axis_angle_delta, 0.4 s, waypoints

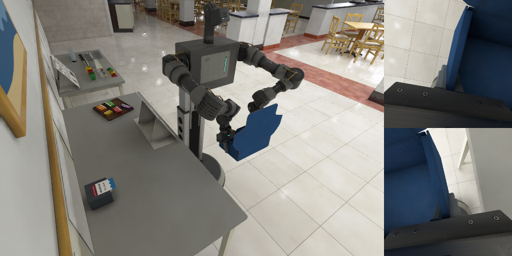R 428 -92 909, 34 -1 -94, -2 -100 0, 9. L 435 158 910, 35 0 -94, -2 -100 0, 9. Base. Camera 1040 -771 1764, -65 44 -62, 54 84 3

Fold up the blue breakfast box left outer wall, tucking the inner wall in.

right position: 0.3 0.3 -0.1; gripper: 0.1
left position: 0.2 0.2 -0.2; rotation: -0.59 0.81 0.00 0.6; gripper: 0.1
base: -4.0 0.1 -3.0
